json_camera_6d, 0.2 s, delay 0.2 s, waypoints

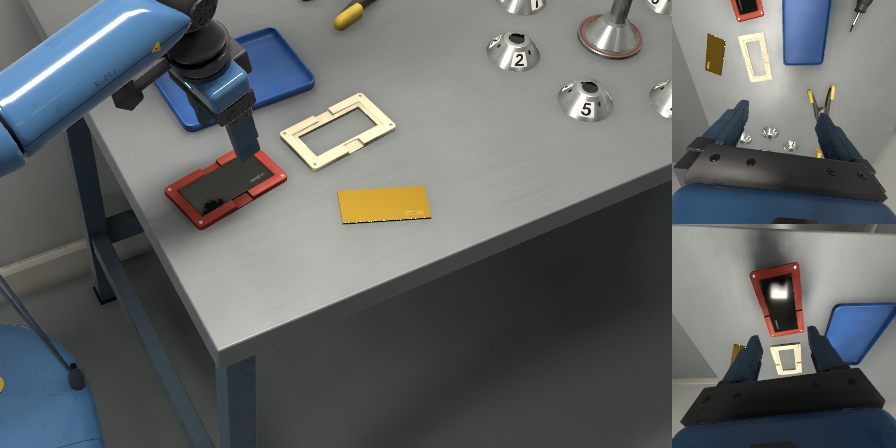R -125 -108 1195, 12 51 85, -65 -61 45, 64. L 23 -365 1188, -6 63 78, -32 -75 58, 94. Camera 962, 6 -63 -78
{"right": {"position": [-0.125, -0.108, 1.195], "rotation": [-0.752, 0.608, -0.256, -0.648, -0.611, 0.454], "gripper": 0.064}, "left": {"position": [0.023, -0.365, 1.188], "rotation": [-0.944, 0.219, -0.246, -0.325, -0.746, 0.582], "gripper": 0.094}}

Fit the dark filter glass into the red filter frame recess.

{"right": {"position": [-0.123, -0.122, 1.178], "rotation": [-0.753, 0.606, -0.258, -0.648, -0.611, 0.456], "gripper": 0.064}, "left": {"position": [0.023, -0.364, 1.188], "rotation": [-0.944, 0.219, -0.246, -0.325, -0.746, 0.582], "gripper": 0.094}}
